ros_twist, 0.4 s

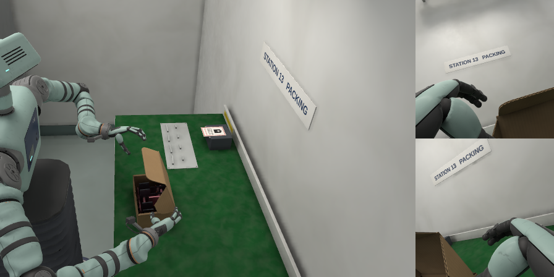R 512 -180 165, 9 94 -32, 98 -3 18, 69, tips 13 -2 104, 18 80 106, 4 80 105. L 424 110 236, 65 -50 -57, -73 -20 -65, 69, tips 13 2 105, 18 -80 105, 3 -80 105. Base. Camera 399 -1019 1123, 21 78 -59, 98 -19 11

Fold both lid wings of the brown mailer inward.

right_twist: {linear: {x: 0.001, y: 0.019, z: -0.008}, angular: {x: -0.01, y: -0.21, z: 0.04}}
right_gripper: {position: 0.069}
right_thumb: {thumb_x: 0.000, thumb_y: 0.000, thumb_z: 0.000}
right_index: {index_x: 0.000, index_y: 0.000, index_z: 0.000}
right_middle: {middle_x: 0.000, middle_y: 0.000, middle_z: 0.000}
left_twist: {linear: {x: 0.035, y: 0.074, z: -0.052}, angular: {x: -0.50, y: 0.29, z: -0.36}}
left_gripper: {position: 0.069}
left_thumb: {thumb_x: 0.000, thumb_y: 0.000, thumb_z: 0.000}
left_index: {index_x: 0.000, index_y: 0.000, index_z: 0.000}
left_middle: {middle_x: 0.000, middle_y: 0.000, middle_z: 0.000}
cmd_vel: {linear: {x: 0.000, y: 0.000}, angular: {z: 0.000}}
